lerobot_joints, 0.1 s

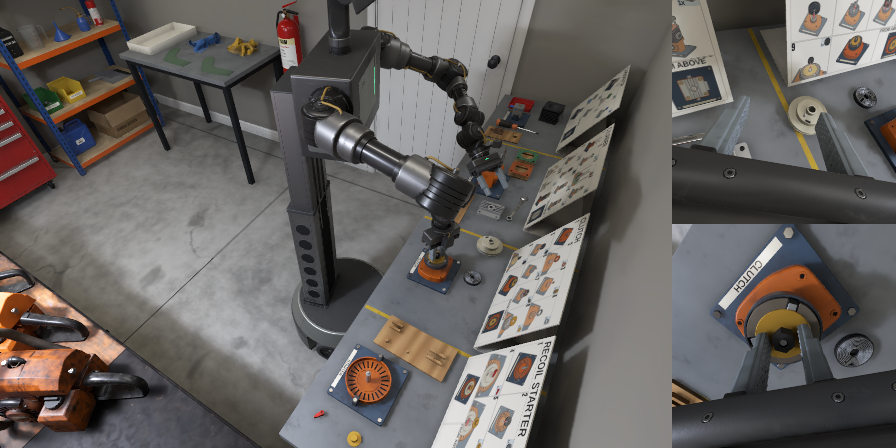R joints 87 29 -127 111 -55 -16 -146, 423 -236 88, 0 -1 -100, 72 69 -1, 28. L joints 60 33 -91 103 -13 -31 -105, 583 42 173, 57 -59 -57, -72 -69 0, 66. Torso joints 923. Base. Camera 413 -1126 1100, -25 66 -71, 95 29 -6
{"right_j1.pos": 86.8, "right_j2.pos": 29.2, "right_j3.pos": -127.1, "right_j4.pos": 111.2, "right_j5.pos": -54.6, "right_j6.pos": -15.8, "right_j7.pos": -145.8, "right_grip.pos": 26, "left_j1.pos": 59.9, "left_j2.pos": 33.3, "left_j3.pos": -90.9, "left_j4.pos": 102.8, "left_j5.pos": -13.3, "left_j6.pos": -31.2, "left_j7.pos": -104.6, "left_grip.pos": 60, "t1.pos": 922.8, "forward.pos": 0.0, "left.pos": 0.0, "turn_left.pos": 0.0}

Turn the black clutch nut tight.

{"right_j1.pos": 86.8, "right_j2.pos": 29.3, "right_j3.pos": -127.1, "right_j4.pos": 111.3, "right_j5.pos": -54.5, "right_j6.pos": -16.1, "right_j7.pos": -145.6, "right_grip.pos": 0, "left_j1.pos": 59.9, "left_j2.pos": 33.3, "left_j3.pos": -90.9, "left_j4.pos": 102.8, "left_j5.pos": -13.3, "left_j6.pos": -31.3, "left_j7.pos": -104.6, "left_grip.pos": 60, "t1.pos": 922.8, "forward.pos": 0.0, "left.pos": 0.0, "turn_left.pos": 0.0}
